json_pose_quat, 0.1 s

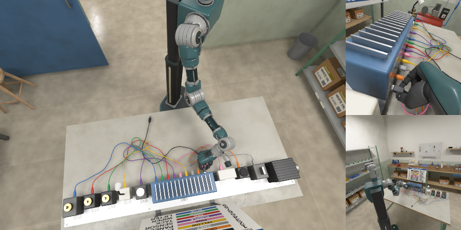R 430 -575 56, 24 -33 -91, -81 -59 -1, 3, tips 15 33 125, 16 57 125, 7 45 63, -10 43 56, -22 42 51. Base. Camera 330 -775 1142, -19 34 -92, 86 51 1
{"arm": {"position": [0.430, -0.575, 0.056], "rotation": [0.092, 0.871, -0.446, 0.186], "gripper": 0.003, "thumb": [0.015, 0.033, 0.125], "index": [0.016, 0.057, 0.125], "middle": [0.007, 0.045, 0.063], "ring": [-0.010, 0.043, 0.056], "little": [-0.022, 0.042, 0.051]}, "base": [0.000, 0.000, 0.000]}

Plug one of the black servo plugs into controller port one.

{"arm": {"position": [0.434, -0.579, 0.055], "rotation": [0.097, 0.857, -0.473, 0.183], "gripper": 0.000, "thumb": [0.021, 0.071, 0.106], "index": [0.024, 0.020, 0.102], "middle": [0.007, 0.045, 0.062], "ring": [-0.010, 0.043, 0.055], "little": [-0.022, 0.041, 0.051]}}
